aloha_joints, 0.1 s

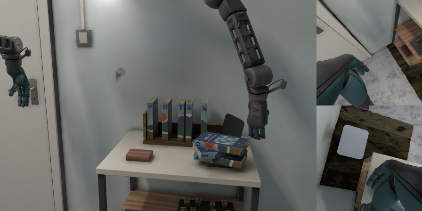R joints -25 71 -93 60 -91 -36 50, -136 -704 158, 55 -50 -67, -50 45 -74, 43, tips 15 18 124, 21 76 125, 4 76 125, -13 76 121. L joints -40 18 -6 127 12 -81 1, 171 241 246, -55 11 -83, -80 23 56, 96, tips 15 12 123, 21 -106 124, 4 -106 125, -13 -107 122. Torso joints 717. Base. Camera -1154 -115 507, 96 -17 -23, -18 -98 0
[-0.706, 0.315, -0.105, 2.211, 0.206, -1.409, 0.011, 1.00, 0.015, 0.012, 0.123, 0.021, -0.106, 0.124, 0.004, -0.106, 0.125, -0.013, -0.107, 0.122, -0.443, 1.232, -1.629, 1.040, -1.588, -0.627, 0.874, 0.44, 0.015, 0.018, 0.124, 0.021, 0.076, 0.125, 0.004, 0.076, 0.125, -0.013, 0.076, 0.121, 0.717, 0.000, 0.000, 0.000]

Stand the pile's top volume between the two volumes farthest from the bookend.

[-0.706, 0.316, -0.104, 2.213, 0.206, -1.411, 0.011, 1.00, 0.015, 0.012, 0.123, 0.021, -0.106, 0.124, 0.004, -0.106, 0.125, -0.013, -0.107, 0.122, -0.352, 1.228, -1.767, 1.047, -1.538, -0.657, 0.884, 0.45, 0.015, 0.019, 0.124, 0.021, 0.076, 0.125, 0.004, 0.076, 0.125, -0.013, 0.076, 0.122, 0.716, 0.000, 0.000, 0.000]
